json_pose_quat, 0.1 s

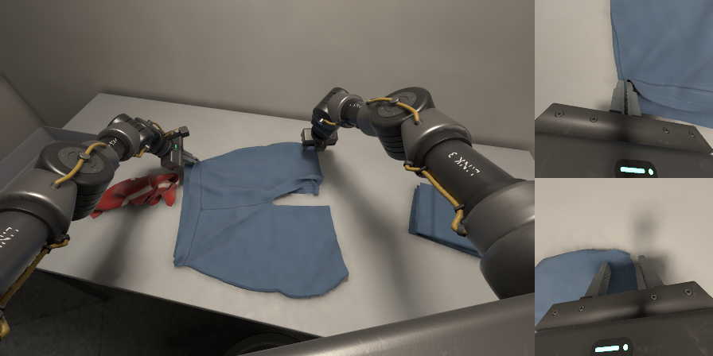R 748 -295 20, 38 -4 -92, -12 -99 -1, 50. L 744 133 39, 22 -49 -84, -96 6 -28, 2. Base. Head -10 52. Camera 124 -13 693, 61 -11 -79, -17 -98 0
{"right": {"position": [0.748, -0.295, 0.020], "rotation": [0.008, 0.979, -0.058, 0.195], "gripper": 0.050}, "left": {"position": [0.744, 0.133, 0.039], "rotation": [0.082, 0.631, -0.724, 0.268], "gripper": 0.002}, "base": [0.000, 0.000, 0.000], "head": [-0.176, 0.908]}

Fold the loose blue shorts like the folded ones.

{"right": {"position": [0.749, -0.294, 0.018]}, "left": {"gripper": 0.001}}
